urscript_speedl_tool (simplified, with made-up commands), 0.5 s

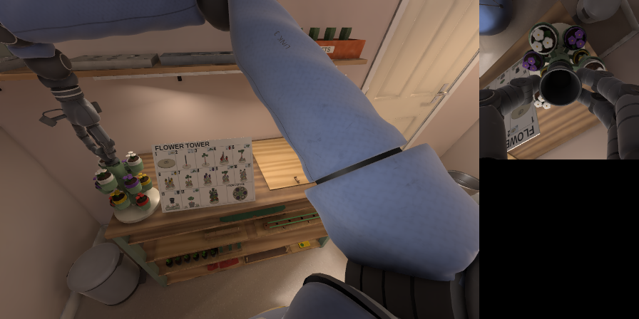R -462 335 458, 0 100 0, -86 0 51, 43, tips 0 -34 177, 15 31 178, -15 33 178. Base. Head -25 39. Camera 648, 0 63 77, 100 0 0

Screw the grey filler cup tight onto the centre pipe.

speedl(in_tool([-0.002, 0.002, -0.001, 0.01, 0.01, -1.49]), a=5)
rq_move(171)
set_thumb([0.000, -0.007, 0.001])
set_index([0.000, 0.010, 0.000])
set_middle([0.000, 0.005, 0.000])
set_base([0.000, 0.000, 0.000])
set_head([0.00, 0.00])
